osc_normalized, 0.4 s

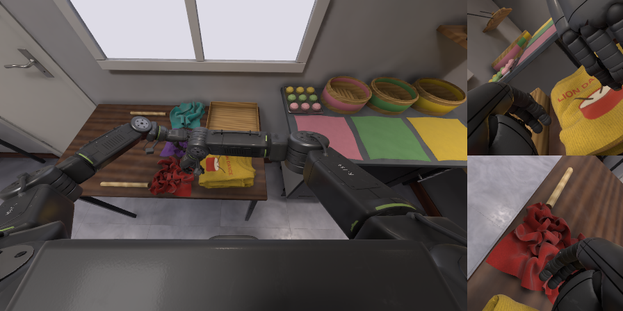R 399 154 892, -3 -24 -97, 15 96 -24, 45, tips 13 11 104, 17 68 105, 3 68 105, -10 68 102, -23 70 92. L 520 197 891, 5 -30 -95, -18 93 -31, 44, tips 13 -11 104, 18 -68 105, 4 -68 105, -11 -68 102, -23 -70 92. Base. Head 0 58. Camera 123 2 1460, 53 0 -85, 0 -100 0

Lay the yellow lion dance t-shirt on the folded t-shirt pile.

[-0.029, -0.150, 0.075, 0.084, -0.013, -0.094, -0.10, 0.000, 0.000, 0.000, 0.000, 0.000, 0.000, 0.000, 0.000, 0.000, 0.000, 0.000, 0.000, 0.000, 0.000, 0.000, -0.007, 0.030, 0.021, 0.034, 0.003, 0.057, -0.09, 0.000, 0.000, 0.000, 0.000, 0.000, 0.000, 0.000, 0.000, 0.000, 0.000, 0.000, 0.000, 0.000, 0.000, 0.000, 0.000, 0.000, 0.000, 0.000, 0.000]
